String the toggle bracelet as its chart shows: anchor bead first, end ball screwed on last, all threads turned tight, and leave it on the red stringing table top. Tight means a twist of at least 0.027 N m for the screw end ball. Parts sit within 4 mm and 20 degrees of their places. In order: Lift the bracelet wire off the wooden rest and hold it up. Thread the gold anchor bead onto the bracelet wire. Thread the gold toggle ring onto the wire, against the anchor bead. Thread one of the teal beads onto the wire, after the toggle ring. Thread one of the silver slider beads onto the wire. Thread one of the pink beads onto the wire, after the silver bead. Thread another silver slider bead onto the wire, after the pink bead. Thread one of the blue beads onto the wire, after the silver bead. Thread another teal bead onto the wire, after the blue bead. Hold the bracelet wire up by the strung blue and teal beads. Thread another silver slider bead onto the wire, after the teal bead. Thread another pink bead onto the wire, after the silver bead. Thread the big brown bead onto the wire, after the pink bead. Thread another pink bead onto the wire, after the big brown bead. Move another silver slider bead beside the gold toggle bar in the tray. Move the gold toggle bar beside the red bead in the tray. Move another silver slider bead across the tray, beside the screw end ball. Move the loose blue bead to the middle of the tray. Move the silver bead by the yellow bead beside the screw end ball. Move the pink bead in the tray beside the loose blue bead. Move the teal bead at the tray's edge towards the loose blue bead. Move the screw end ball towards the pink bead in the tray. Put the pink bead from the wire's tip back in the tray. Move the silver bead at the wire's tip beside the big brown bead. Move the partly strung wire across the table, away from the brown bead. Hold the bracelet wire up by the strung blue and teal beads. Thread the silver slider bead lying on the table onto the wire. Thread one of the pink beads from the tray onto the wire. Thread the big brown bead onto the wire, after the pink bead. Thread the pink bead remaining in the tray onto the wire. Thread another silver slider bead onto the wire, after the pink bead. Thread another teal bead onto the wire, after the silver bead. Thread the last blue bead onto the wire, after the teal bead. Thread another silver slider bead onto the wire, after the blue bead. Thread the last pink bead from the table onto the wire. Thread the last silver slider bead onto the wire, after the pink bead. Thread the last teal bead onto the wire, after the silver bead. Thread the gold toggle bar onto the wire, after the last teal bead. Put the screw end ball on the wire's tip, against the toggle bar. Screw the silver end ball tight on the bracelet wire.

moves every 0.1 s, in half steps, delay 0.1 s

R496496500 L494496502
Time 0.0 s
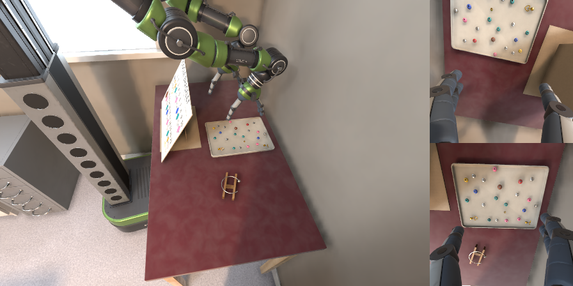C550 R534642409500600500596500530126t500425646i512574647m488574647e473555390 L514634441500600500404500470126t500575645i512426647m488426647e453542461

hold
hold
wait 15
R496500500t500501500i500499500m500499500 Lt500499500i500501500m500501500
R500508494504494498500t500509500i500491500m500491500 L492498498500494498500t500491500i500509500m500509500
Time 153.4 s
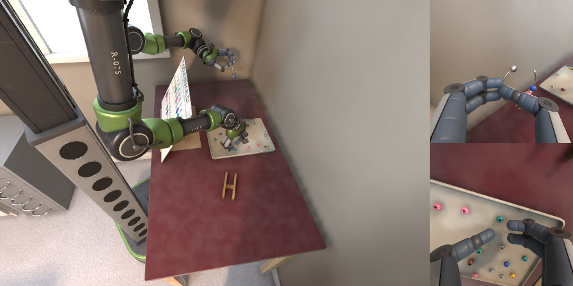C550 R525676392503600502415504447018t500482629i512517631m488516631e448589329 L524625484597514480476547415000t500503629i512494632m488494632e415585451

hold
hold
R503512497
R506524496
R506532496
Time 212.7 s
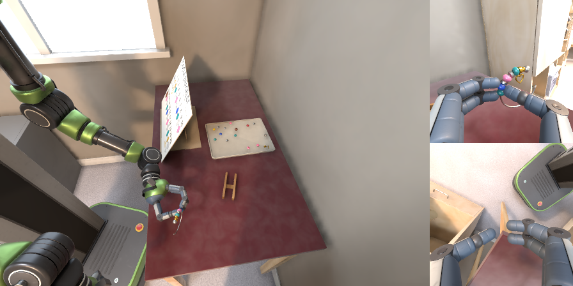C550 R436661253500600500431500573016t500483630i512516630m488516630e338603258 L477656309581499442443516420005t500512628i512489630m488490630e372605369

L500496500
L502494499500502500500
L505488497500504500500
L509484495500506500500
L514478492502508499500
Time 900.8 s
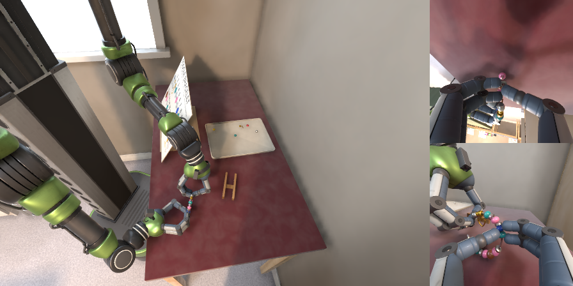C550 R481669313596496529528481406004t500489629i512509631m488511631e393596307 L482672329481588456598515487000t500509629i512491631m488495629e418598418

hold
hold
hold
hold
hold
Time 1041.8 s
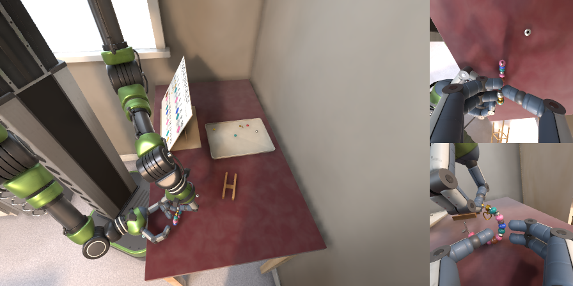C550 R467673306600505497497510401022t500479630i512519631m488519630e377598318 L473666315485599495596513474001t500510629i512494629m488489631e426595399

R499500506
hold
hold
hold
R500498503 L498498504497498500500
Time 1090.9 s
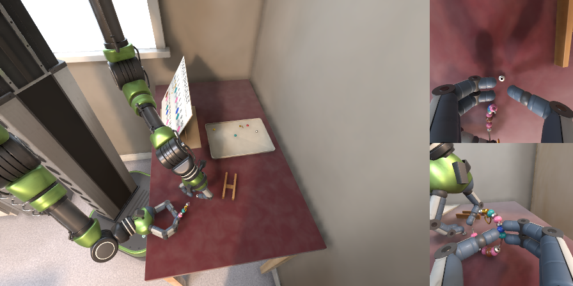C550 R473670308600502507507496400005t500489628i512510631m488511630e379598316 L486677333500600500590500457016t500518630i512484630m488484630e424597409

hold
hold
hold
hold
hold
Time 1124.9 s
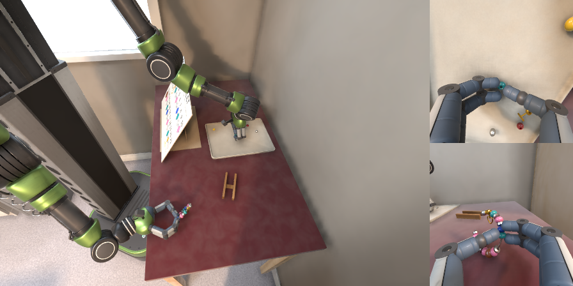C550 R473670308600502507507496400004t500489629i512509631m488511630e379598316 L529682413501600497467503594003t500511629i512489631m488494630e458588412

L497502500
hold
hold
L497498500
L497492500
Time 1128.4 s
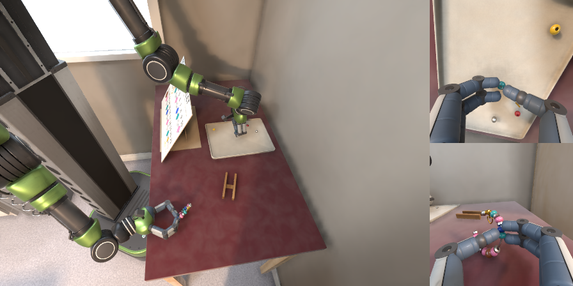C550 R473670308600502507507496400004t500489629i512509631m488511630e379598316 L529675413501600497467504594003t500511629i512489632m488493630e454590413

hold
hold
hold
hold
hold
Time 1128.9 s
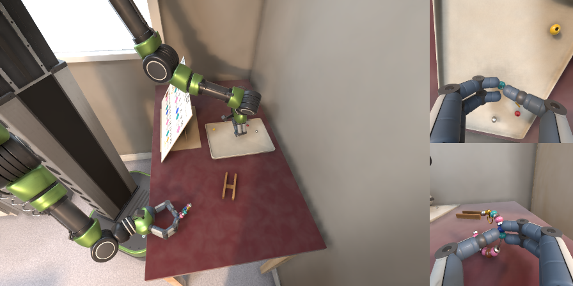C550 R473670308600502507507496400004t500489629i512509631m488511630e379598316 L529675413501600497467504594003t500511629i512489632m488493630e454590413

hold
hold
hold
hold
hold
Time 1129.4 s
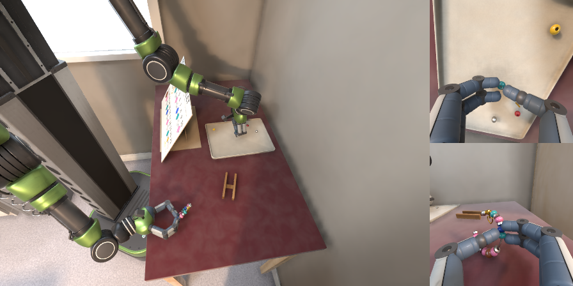C550 R473670308600502507507496400004t500489629i512509631m488511630e379598316 L529675413501600497467504594003t500511629i512489632m488493630e454590413

L499490496497514500500
L500480484494528502500
L497462458490548503500
L495446427487562503500
L487442398485570504500
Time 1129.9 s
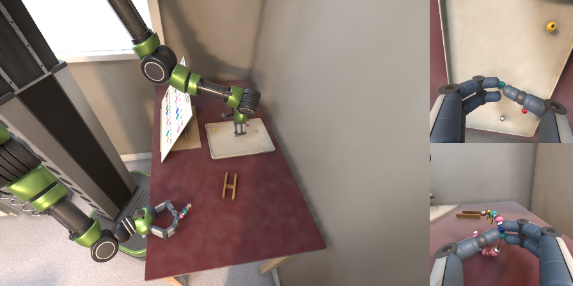C550 R473670308600502507507496400004t500489629i512509631m488511630e379598316 L529672410500600493481506598003t500511629i512489632m488493630e452590413

L474444378485570504500
L462454366485566504500
L453466361484564505500
L444476360484560505500
L438484362484558505500t500498499i500505498
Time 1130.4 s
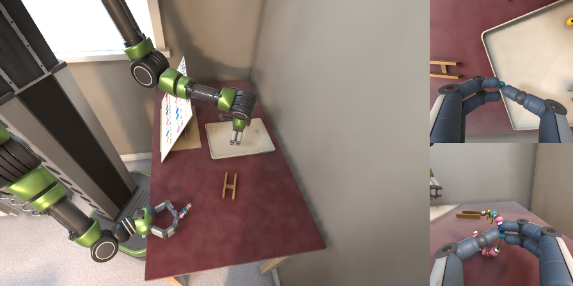C550 R473670308600502507507496400004t500489629i512509631m488511630e379598316 L524663386492599486525516596003t500511629i512489632m488493630e445593409

L431494363485556507500
L428500365485558507500t500497498i500505497m500501499
L424506366484558505500
L419510370482560507500m500501500
L416516373482562507500t500498499
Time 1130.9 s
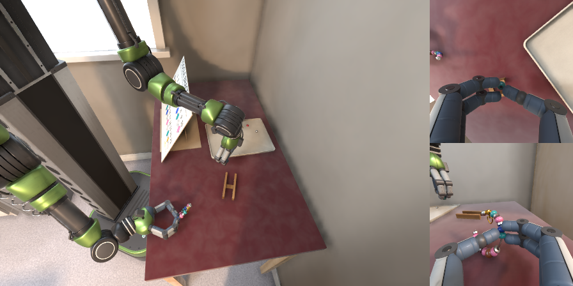C550 R473670308600502507507496400004t500489629i512509631m488511630e379598316 L511662360482597482558526578002t500510629i512489632m488494629e440594405

L414520377481566508500
L416524383478570508500
L420524390476574509500
L428524404476576509500
L438520419475578507500
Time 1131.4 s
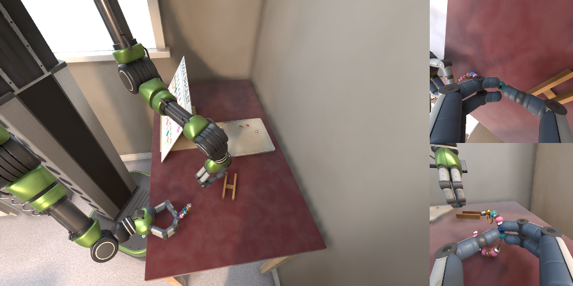C550 R473670308600502507507496400004t500489629i512509631m488511630e379598316 L495666337468593481583537541002t500510629i512489632m488494629e437593400

L450518438475578507500
L461514452473578508500
L474510467473578508500
L484506477472576507500
L490504485474572506500
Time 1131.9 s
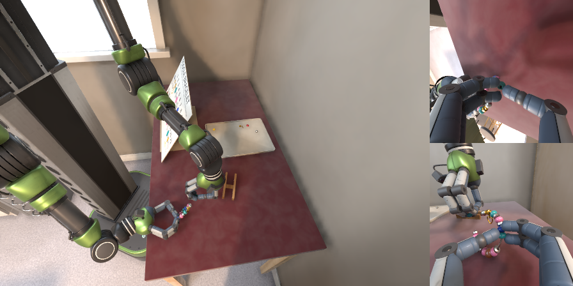C550 R473670308600502507507496400004t500489629i512509631m488511630e379598316 L486670327455588487590544494002t500510629i512489632m488494629e438592397

L492504491477566503500
L488508489484546503500
L483510488
L480512488496512501500
L481512489
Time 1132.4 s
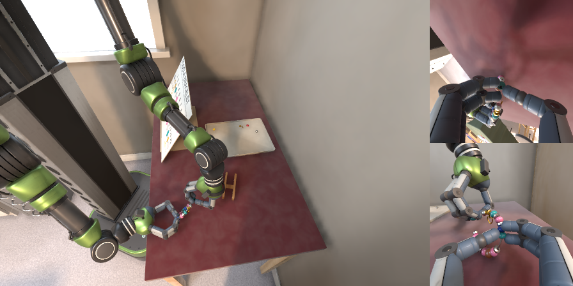C550 R473670308600502507507496400004t500489629i512508631m488511630e379598316 L484671323449586494578543455002t500510629i512489632m488494629e441591395

hold
hold
hold
hold
hold
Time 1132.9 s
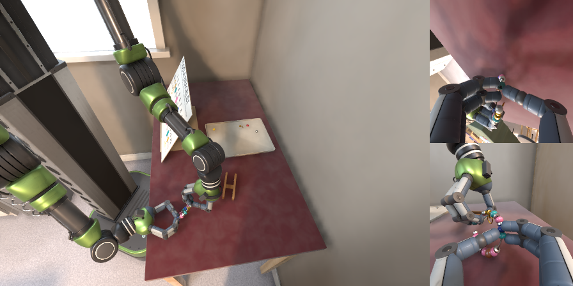C550 R473670308600502507507496400003t500489629i512508630m488511630e379598316 L482673322449586494577543453002t500510629i512489632m488494629e441591394

hold
hold
hold
hold
hold
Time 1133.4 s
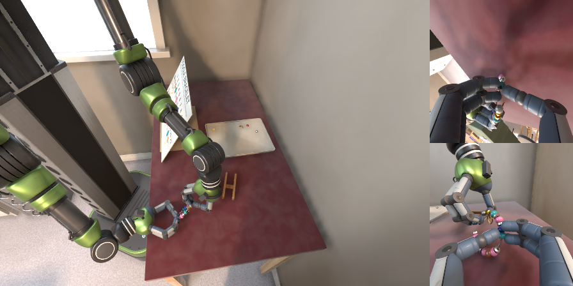C550 R473670308600502507507496400003t500489629i512508630m488511630e379598316 L482673322449586494577543453002t500510629i512489632m488494629e441591394

hold
Lt500499500i500506496
hold
Rt500503499i500500499
hold
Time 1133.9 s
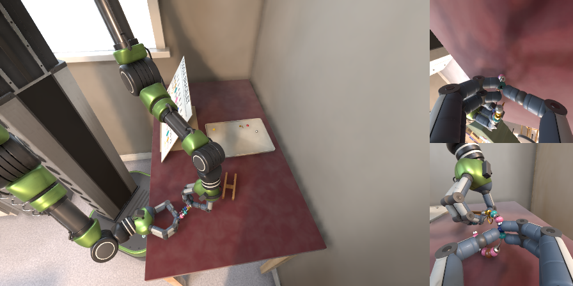C550 R473670308600502507507496400003t500489629i512508630m488511630e379598316 L482673322449586494577543453002t500511629i512489631m488494629e441591394

hold
hold
hold
hold
hold
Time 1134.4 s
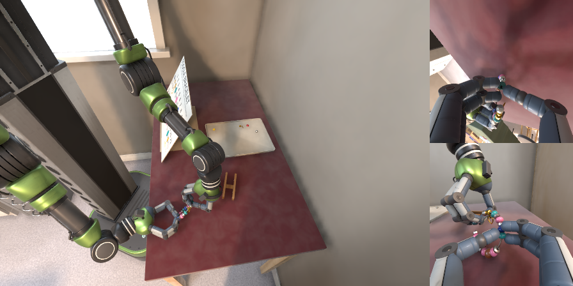C550 R473670308600502507507496400004t500489629i512508630m488511630e379598316 L482673322449586494577543453002t500511629i512489631m488494629e441591394

hold
hold
hold
hold
hold
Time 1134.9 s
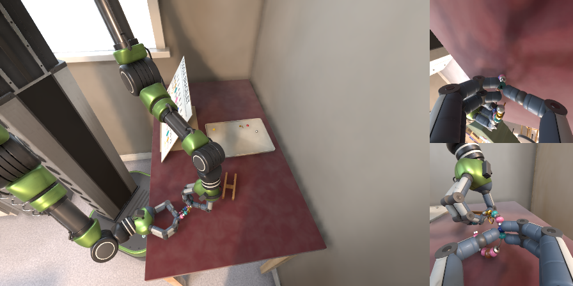C550 R473670308600502507507496400004t500489629i512508630m488511630e379598316 L482673322449586494577543453002t500511629i512489631m488494629e441591394

hold
Ri500500501
hold
hold
hold
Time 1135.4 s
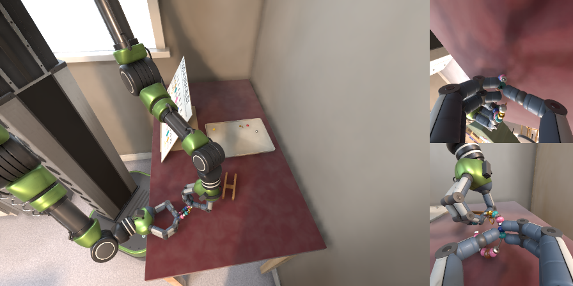C550 R473670308600502507507496400004t500489629i512509631m488511630e379598316 L482673322449586494577543453002t500511629i512489631m488494629e441591394

hold
hold
Rt500504498i500497498
hold
hold
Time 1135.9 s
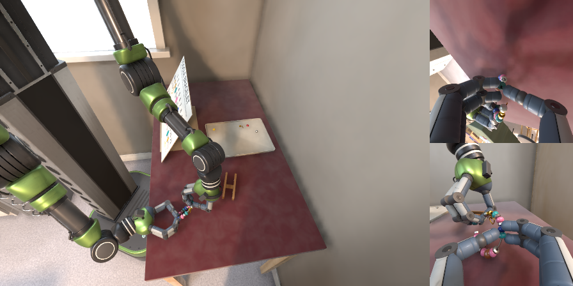C550 R473670308600502507507496400004t500489629i512508631m488511630e379598316 L482673322449586494577543453002t500511629i512489631m488494629e441591394

hold
Rt500503498i500499499
hold
Ri500500499
hold
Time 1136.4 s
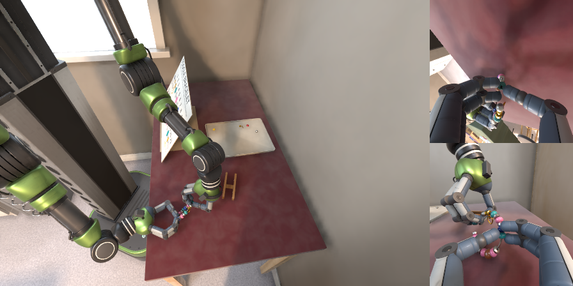C550 R473670308600502507507496400003t500489629i512507630m488511630e379598316 L482673322449586494577543453002t500511629i512489631m488494629e441591394

hold
hold
hold
hold
hold
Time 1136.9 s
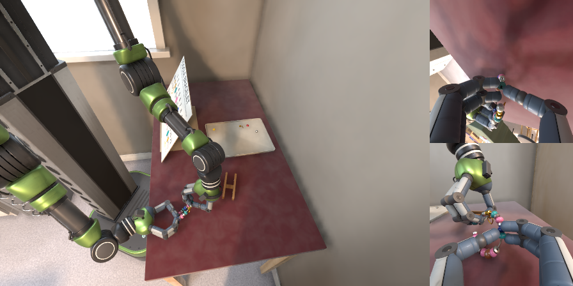C550 R473670308600502507507496400003t500489629i512508630m488511630e379598316 L482673322449586494577543453002t500511629i512489631m488494629e441591394

hold
hold
hold
hold
hold
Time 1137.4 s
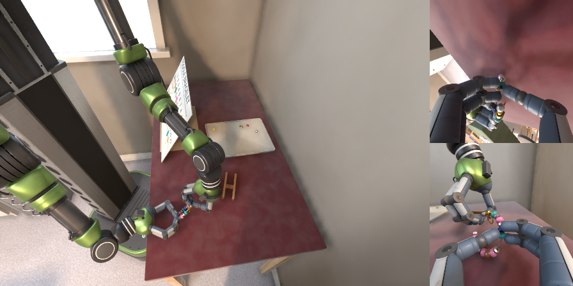C550 R473670308600502507507496400003t500489629i512508630m488511630e379598316 L482673322449586494577543453002t500511629i512489631m488494629e441591394

hold
hold
hold
hold
hold
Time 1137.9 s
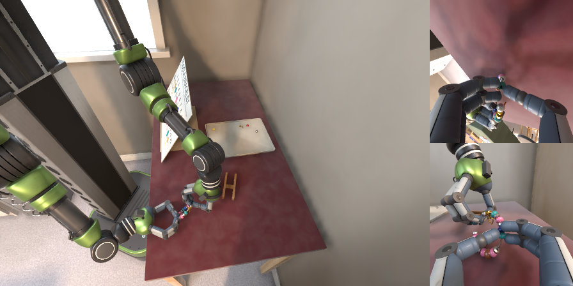C550 R473670308600502507507496400003t500489629i512508630m488511630e379598316 L482673322449586494577543453002t500511629i512489631m488494629e441591394

hold
Ri500500501m500494496
hold
hold
hold
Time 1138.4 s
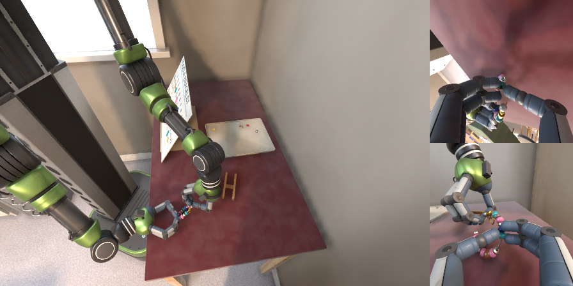C550 R473670308600502507507496400003t500489629i512508631m488511630e379598316 L482673322449586494577543453002t500511629i512489631m488494629e441591394

hold
hold
hold
hold
Rt500504498i500499499
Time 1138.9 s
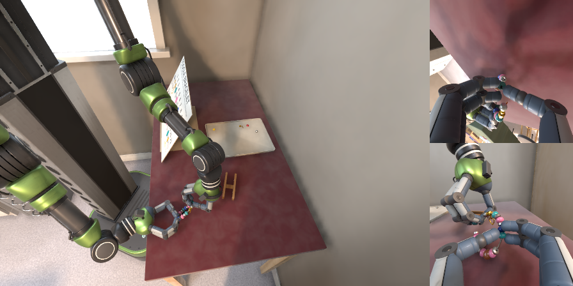C550 R473670308600502507507496400004t500489629i512508631m488511630e379598316 L482673322449586494577543453002t500511629i512489631m488494629e441591394

Ri500498498
hold
Rm500493496
hold
hold
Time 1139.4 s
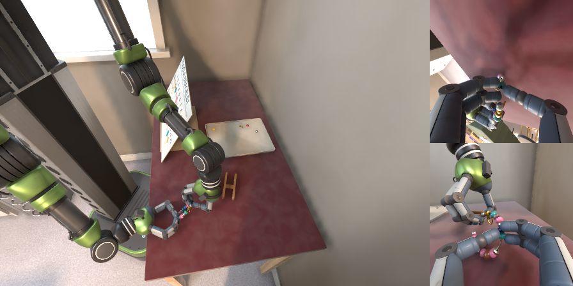C550 R473670308600502507507496400003t500489628i512507630m488511630e379598316 L482673322449586494577543453002t500511629i512489631m488494629e441591394

hold
hold
hold
hold
hold
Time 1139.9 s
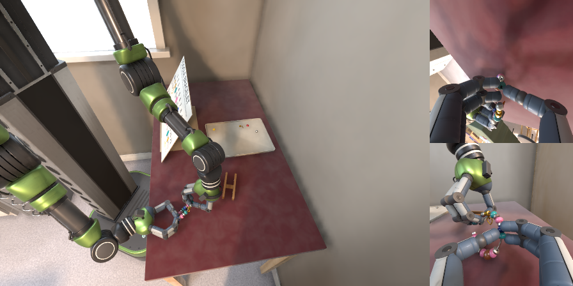C550 R473670308600502507507496400003t500489628i512507630m488511630e379598316 L482673322449586494577543453002t500511629i512489631m488494629e441591394

Ri500500499m500494497
Ri500500499
Ri500501500
Ri500500501
Lt500497499i500505498
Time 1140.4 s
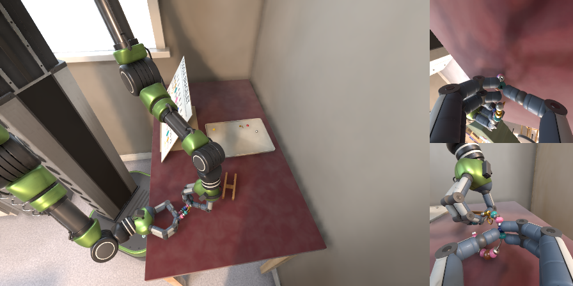C550 R473670308600502507507496400003t500489628i512508630m488511630e379598316 L482673322449586494577543453002t500511629i512489631m488494629e441591394

hold
hold
hold
Ri500499498
hold
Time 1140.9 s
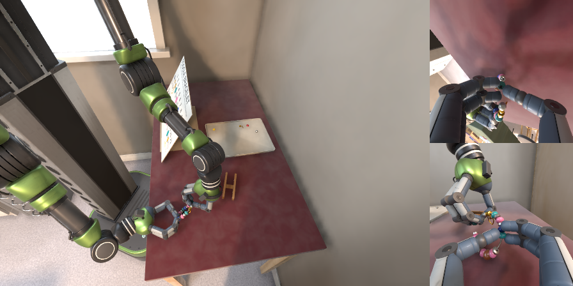C550 R473670308600502507507496400003t500489628i512508631m488511630e379598316 L482673322449586494577543453002t500510629i512489632m488494629e441591394

hold
Rm500493496
Ri500499500
hold
hold
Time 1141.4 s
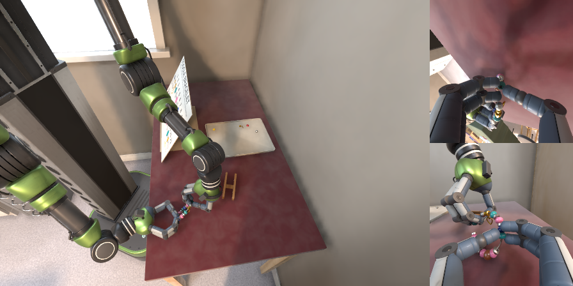C550 R473670308600502507507496400003t500489628i512507630m488511630e379598316 L482673322449586494577543453002t500510629i512489632m488494629e441591394

hold
Lt500498499i500506496
hold
hold
hold
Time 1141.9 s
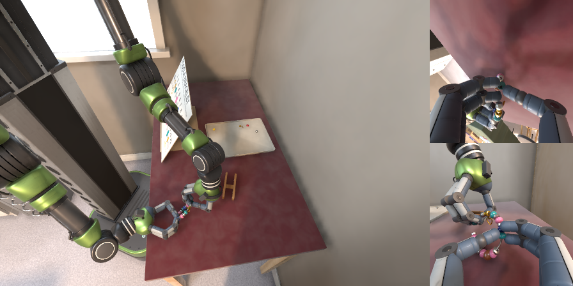C550 R473670308600502507507496400003t500489628i512507630m488511630e379598316 L482673322449586494577543453002t500510629i512489632m488494630e441591394

hold
hold
hold
hold
hold
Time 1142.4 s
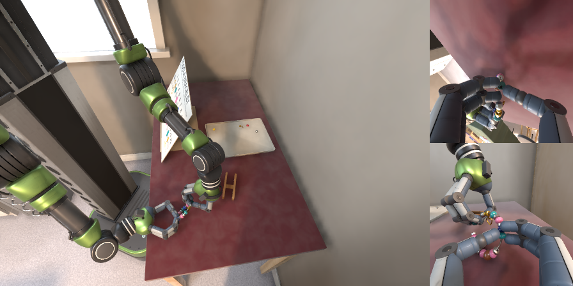C550 R473670308600502507507496400003t500489628i512507630m488511630e379598316 L482673322449586494577543453002t500510629i512489632m488494630e441591394

hold
hold
hold
hold
hold
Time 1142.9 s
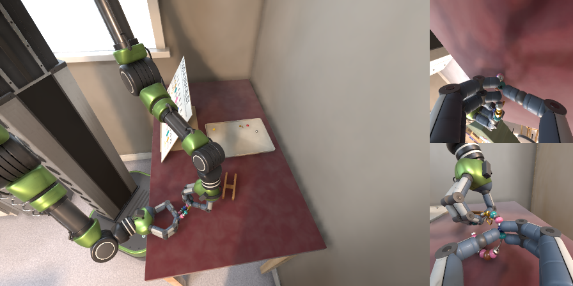C550 R473670308600502507507496400003t500489628i512507630m488511630e379598316 L482673322449586494577543453002t500510629i512489632m488494630e441591394

hold
hold
hold
Ri500499498
hold
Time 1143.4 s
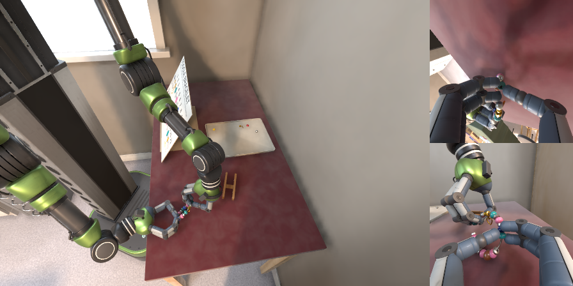C550 R473670308600502507507496400003t500489628i512507630m488511630e379598316 L482673322449586494577543453002t500510629i512489632m488494630e441591394

hold
hold
Rt500503499i500499500m500494497
hold
hold
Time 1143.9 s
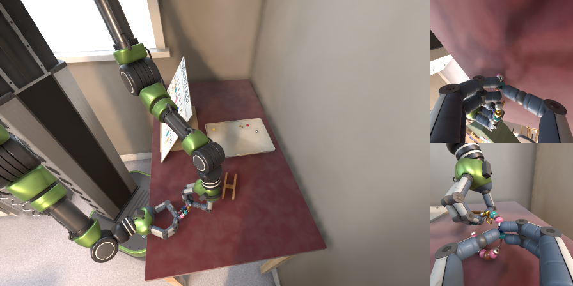C550 R473670308600502507507496400003t500489629i512507630m488511630e379598316 L482673322449586494577543453002t500510629i512489632m488494630e441591394

hold
hold
hold
hold
hold
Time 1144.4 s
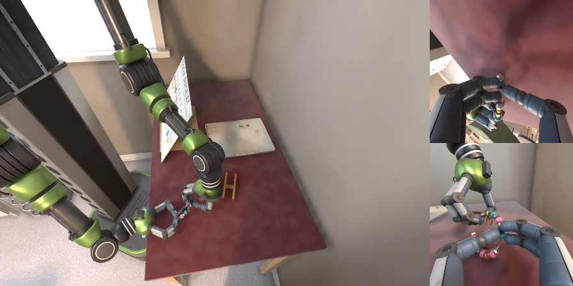C550 R473670308600502507507496400003t500489629i512507630m488511630e379598316 L482673322449586494577543453002t500510629i512489632m488494630e441591394

hold
hold
hold
hold
hold
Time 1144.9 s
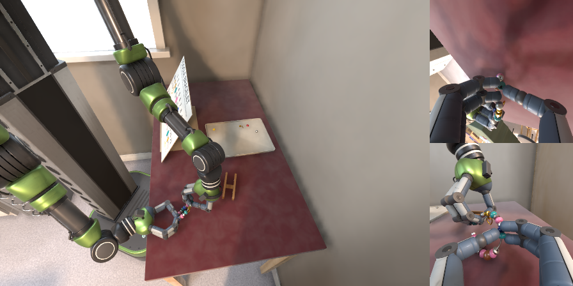C550 R473670308600502507507496400003t500489629i512507630m488511630e379598316 L482673322449586494577543453002t500510629i512489632m488494630e441591394

hold
hold
hold
hold
hold
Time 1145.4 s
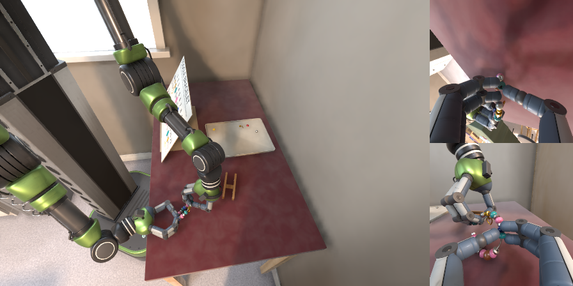C550 R473670308600502507507496400003t500489629i512507630m488511630e379598316 L482673322449586494577543453002t500510629i512489632m488494630e441591394

hold
hold
hold
hold
hold
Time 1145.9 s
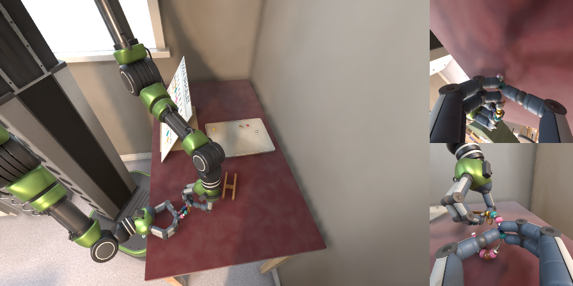C550 R473670308600502507507496400003t500489629i512507630m488511630e379598316 L482673322449586494577543453002t500510629i512489632m488494630e441591394

L505500506
L513500510
L517500512
L518498509
L511496501
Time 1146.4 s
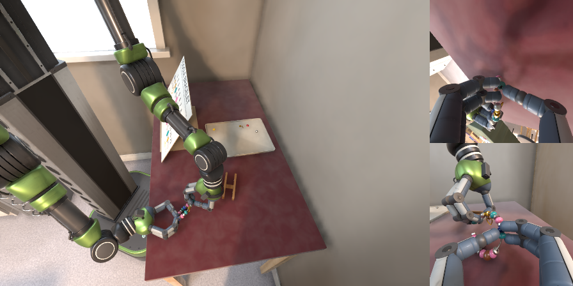C550 R473670308600502507507496400003t500489629i512507630m488511630e379598316 L484673323448586494577543453002t500510629i512489632m488494630e441591394

L505492496
L499492493
L497494493
L498494494
L496496495
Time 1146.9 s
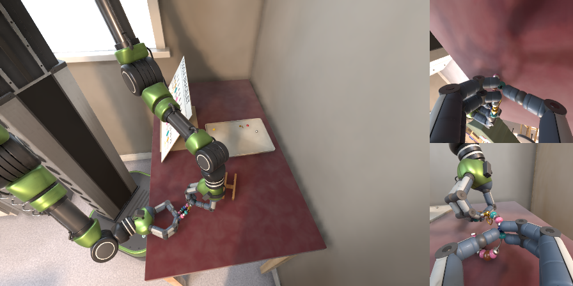C550 R473670308600502507507496400003t500489629i512507630m488511630e379598316 L485672322449586494577543453002t500510629i512489632m488494630e442590393

L497496497
L497496497t500499500i500505497m500499500
L497496497
hold
hold
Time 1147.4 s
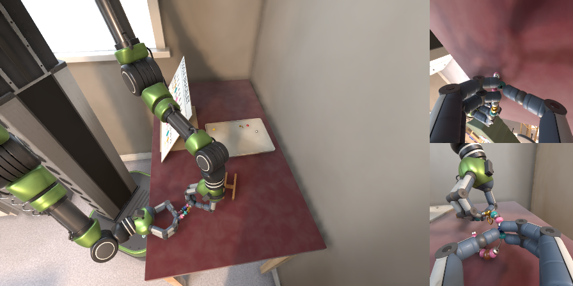C550 R473670308600502507507496400003t500489629i512507630m488511630e379598316 L485671321449586494577543453003t500511630i512489632m488493629e442590393

hold
L499500506
L500502510
L504504515
L508504519
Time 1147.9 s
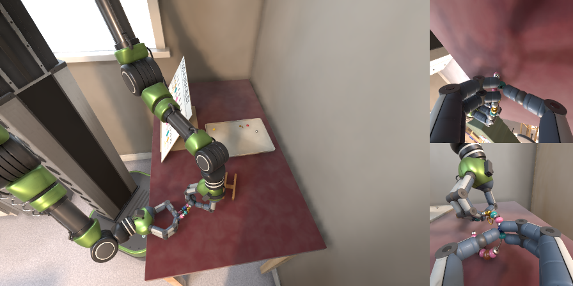C550 R473670308600502507507496400003t500489629i512507630m488511630e379598316 L485671322449586494577543453003t500511630i512489632m488493630e442590393

hold
hold
hold
Lt500498499
hold
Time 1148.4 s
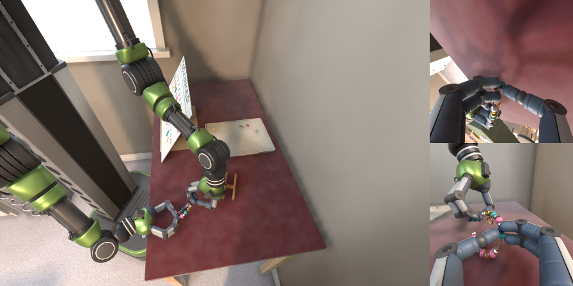C550 R473670308600502507507496400003t500489629i512507630m488511630e379598316 L486672324448586494577543453003t500511630i512489632m488493630e443590394

Ri500499499m500495498
hold
hold
L503500510501500492500i500505496
L508502522503498485500
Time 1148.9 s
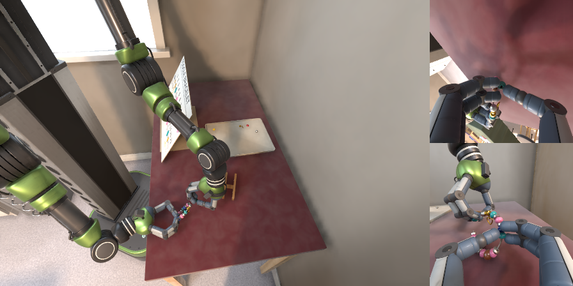C550 R473670308600502507507496400003t500489629i512507630m488511631e379598316 L486672324449586494577543453003t500511630i512489632m488493630e443590394

L512504534504498473500
L515508544505498465500
L514512550506498459500t500497498
L513516551506498457500m500501500
L510520548508498455500
